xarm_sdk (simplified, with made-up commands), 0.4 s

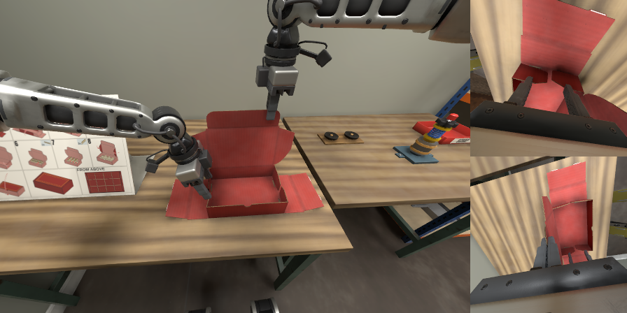R 492 -145 234, 4 0 -100, -100 4 -4, 1. L 412 39 65, 0 -26 -96, 100 -3 1, 62. Base. Head -6 42. Camera 122 -9 428, 74 -8 -67, -11 -99 0
right.set_servo_cartesian([492.0, -144.9, 234.1, -177.6, 0.0, -92.3])
right.set_gripper_position(8)
left.set_servo_cartesian([412.4, 38.7, 64.7, 179.6, 15.3, 88.1])
left.set_gripper_position(477)
base.move(0.0, 0.0, 0.0)
head.move(-6.5, 41.9)

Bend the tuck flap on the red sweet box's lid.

right.set_servo_cartesian([515.2, -145.4, 223.2, -163.5, 0.0, -92.1])
right.set_gripper_position(4)
left.set_servo_cartesian([411.9, 40.1, 56.7, 180.1, 14.8, 88.2])
left.set_gripper_position(482)
head.move(-6.4, 41.9)
